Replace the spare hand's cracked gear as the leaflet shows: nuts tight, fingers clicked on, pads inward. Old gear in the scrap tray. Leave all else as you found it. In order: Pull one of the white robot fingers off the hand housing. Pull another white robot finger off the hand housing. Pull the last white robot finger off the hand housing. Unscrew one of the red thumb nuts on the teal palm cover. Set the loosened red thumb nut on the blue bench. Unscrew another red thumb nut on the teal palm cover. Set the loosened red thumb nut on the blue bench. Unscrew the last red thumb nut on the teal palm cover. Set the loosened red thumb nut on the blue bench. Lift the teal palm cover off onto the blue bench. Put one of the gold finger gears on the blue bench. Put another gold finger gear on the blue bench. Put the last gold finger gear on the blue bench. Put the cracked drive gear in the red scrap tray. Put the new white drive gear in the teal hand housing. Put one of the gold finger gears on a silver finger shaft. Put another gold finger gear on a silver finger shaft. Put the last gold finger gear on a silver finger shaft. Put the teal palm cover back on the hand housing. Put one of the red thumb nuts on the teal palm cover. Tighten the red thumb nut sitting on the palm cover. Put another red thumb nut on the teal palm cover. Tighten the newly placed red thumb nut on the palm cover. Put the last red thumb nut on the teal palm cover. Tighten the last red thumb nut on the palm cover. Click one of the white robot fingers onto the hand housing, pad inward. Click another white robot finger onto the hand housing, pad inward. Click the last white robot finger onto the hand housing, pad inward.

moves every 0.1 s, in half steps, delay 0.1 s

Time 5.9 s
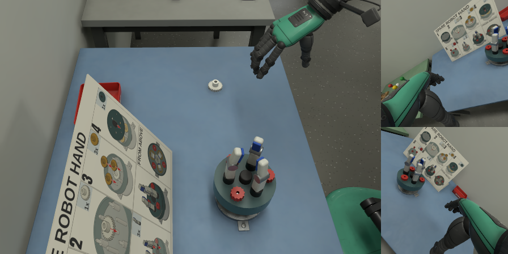C552 R558622395500600501404500471096t515488623i521606624m504606625r487607622l472604602e630598469 L587610277501600500595499530096t515512623i521394624m504394625r488393622l472396602e670601239

hold
Rm500498500
Ri498500500m500481499r500489501l500498501
Ri496500500m500456485r500458494l502476507
Ri495500500m502445462r502437467l506446496
Rm502460456r503450448l507439468
Ri498500500l505462455
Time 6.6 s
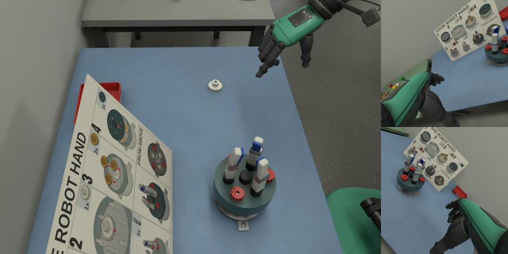C552 R558622395500600501404500471076t515488623i517605624m505552599r488550602l476562605e630598469 L587610277501600500595499530096t515512623i521394624m504394625r488393622l472396602e670601239

Rl501489465
Rm500499494l500500486
Ri500499500m500500495r500501495l500501494
R504498493500508500500t500506501i500494501
R508494482500522500500t500511501i500489501
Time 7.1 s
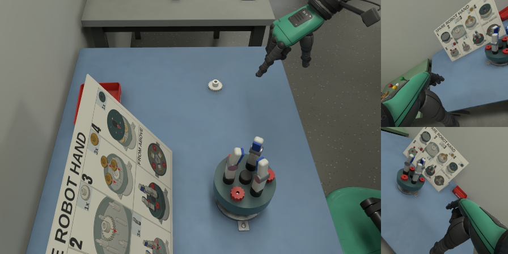C552 R558622395500600501404500472071t515488623i515604624m506543575r490540568l478538561e630598469 L587610277501600500595499530096t515512623i521394624m504394625r488393622l472396602e670601239

R514486464501544498500t500512501i500486501
R520480447501566498500t500513500i500486500
R522480443500568500500t500513500i500487500
R519482453502556501500t500513500i500487500e437506426
R516486461501546498500t500513500i500488500e451478438 L502498501
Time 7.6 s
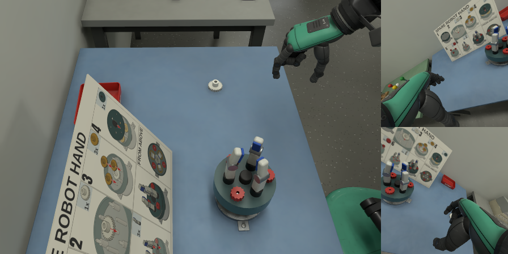C552 R562618385500600500401500514043t515506624i516585625m506544574r490540566l478539560e617603456 L587610277501600500595499530096t515512623i521394624m504394625r488393622l472396602e670601239

R515488463501544498500t500511500i500495500e462436454
R517488464499546497500t500509500i500495500e473398463
R518484462499548497500t500501500i500496500e482378457
R517484459499552497500t501516496i502478495m500500498r500500498l500501498e485386442
R516482461501550498500t500501500i499498500m501500500r500499500l501500500e492398435 Le500502500
